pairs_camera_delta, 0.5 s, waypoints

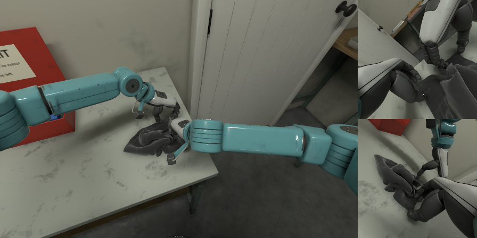R 3 77 589, -1 59 81, -39 -75 54, 36, tips 15 21 125, 21 72 125, 4 72 125. L -46 -2 651, -2 63 78, -91 31 -28, 36, tips 15 -21 124, 21 -72 126, 4 -72 126. Base. Head 0 52. Camera 1352, 0 -62 -78

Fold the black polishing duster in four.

R: position x=+0 y=+6 z=+7 grip=+1 thumb thumb_x=+0 thumb_y=+0 thumb_z=+0 index index_x=+0 index_y=+0 index_z=+0 middle middle_x=+0 middle_y=+0 middle_z=+0 | L: position x=-1 y=+6 z=+7 rotation rx=+0.0 ry=+0.0 rz=-0.1 grip=-1 thumb thumb_x=+0 thumb_y=+0 thumb_z=+0 index index_x=+0 index_y=-1 index_z=+0 middle middle_x=+0 middle_y=-1 middle_z=+0 | base forward=+0 left=+0 turn_left=+0.0
